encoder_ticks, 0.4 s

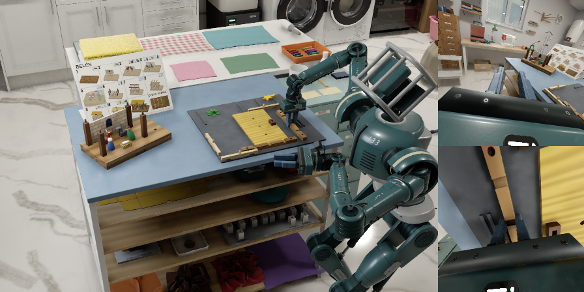R joints 44 125 -58 129 -75 70 -91, 227 -473 25, 0 0 -100, 99 16 0, 19. L joints 84 28 -90 137 -6 -94 -92, 455 13 187, 97 -26 0, -26 -97 -1, 30. Torso joints 314. Base. Camera 963 1416 1225, -17 -82 -55, -98 20 0
2551,3468,1394,3510,1193,2840,1015,19,3004,2367,1019,3605,1975,981,997,30,314,0,0,2048

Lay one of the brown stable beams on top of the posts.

2562,3487,1466,3481,1255,2912,1010,0,3003,2366,1019,3604,1975,981,997,30,314,0,0,2048
